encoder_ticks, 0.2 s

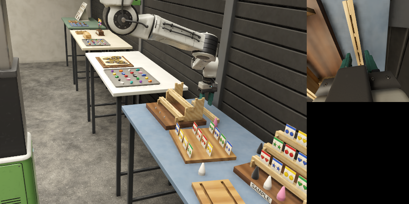R joints 6 75 -113 71 82 -64 -20, 882 240 59, 0 0 -100, 100 -1 0, 42. Torso joints 593. Base. Camera 50 -1043 671, 35 86 -38, 93 -36 5
2115,2899,764,2856,2980,1324,1826,42,593,0,0,2048

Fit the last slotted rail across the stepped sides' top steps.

2108,2886,763,2837,2975,1331,1818,42,593,0,0,2048
